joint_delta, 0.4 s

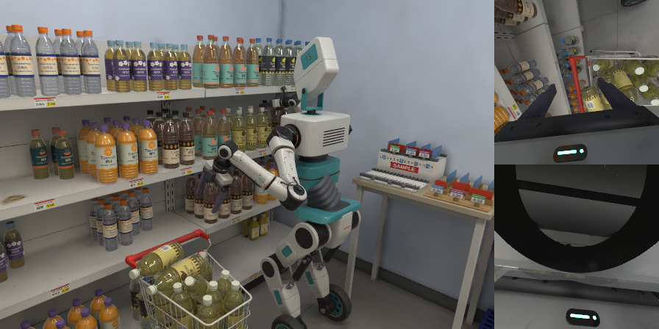R joints 56 37 -20 109 27 -73 28, 672 -285 1147, 98 4 -21, 4 -100 -2, 30. L joints -53 26 91 129 -98 100 -116, 150 557 867, 42 7 -91, -91 -1 -42, 106. Torso joints 279. Base. Camera -947 1375 1423, 70 -66 -28, -68 -73 3

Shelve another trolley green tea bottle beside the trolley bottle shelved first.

R525460470431450528501470 L441449530535369487480500 B500500500
